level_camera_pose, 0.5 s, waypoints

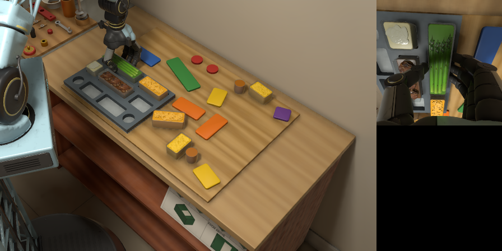R -237 1179 1350, 0 100 0, 69 0 73, 48, tips 0 -36 175, 30 35 177, 0 35 178, -30 35 178. Base. Camera 1243, 1 75 66, 100 -2 0
R441795588500600500569500573048t500500500i500500500m500500500r500500500 B500500500

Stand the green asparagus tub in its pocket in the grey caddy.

R441792587500600500569500573052t500497500i500502500m500501500r500503500
